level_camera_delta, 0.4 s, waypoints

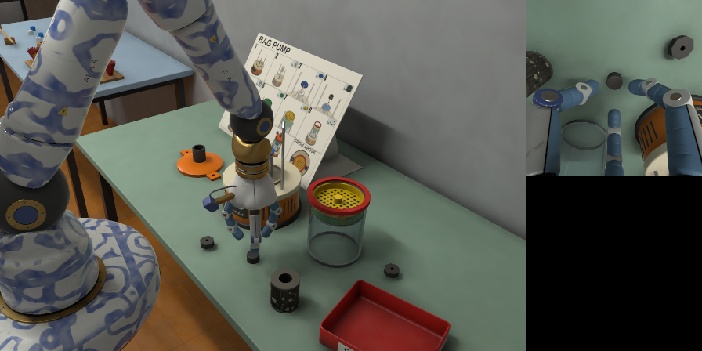R -18 604 740, 0 100 0, -11 0 99, 42, tips 0 -29 147, 25 14 147, -25 15 147. Base. Camera 665, 0 53 85, 100 0 0

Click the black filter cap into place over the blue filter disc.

R500530500500500499498t500503500i498499500m502499500 B500500500
